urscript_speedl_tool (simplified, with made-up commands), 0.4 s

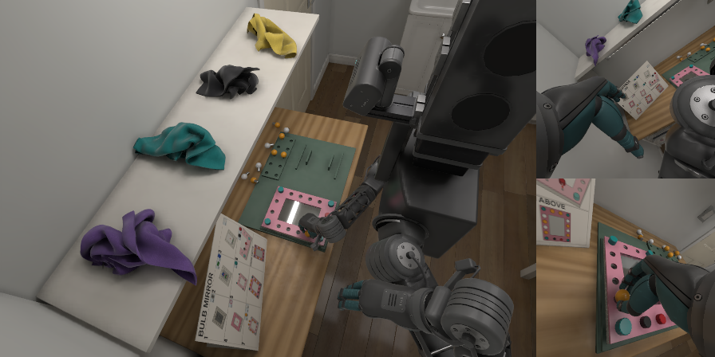R 34 1183 488, 1 100 0, -63 1 78, 21, tips 15 29 124, 24 64 125, 6 64 125, -10 42 56. L 140 675 120, 0 100 0, 93 0 -36, 96, tips 15 12 123, 21 -106 124, 4 -106 125, -13 -107 122. Base. Camera 1250, -9 84 54, 99 11 0

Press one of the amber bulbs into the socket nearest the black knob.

right: speedl(in_tool([0.000, 0.000, 0.019, 0.00, 0.00, 0.00]), a=5)
right: rq_move(240)
right: set_thumb([0.000, 0.006, 0.000])
right: set_index([-0.002, -0.006, -0.003])
right: set_middle([-0.001, -0.004, 0.000])
right: set_ring([-0.003, 0.005, -0.001])
left: speedl(in_tool([0.000, 0.000, 0.000, 0.00, 0.00, 0.00]), a=5)
left: rq_move(0)
left: set_thumb([0.000, 0.000, 0.000])
left: set_index([0.000, 0.000, 0.000])
left: set_middle([0.000, 0.000, 0.000])
left: set_ring([0.000, 0.000, 0.000])
set_base([0.000, 0.000, 0.000])
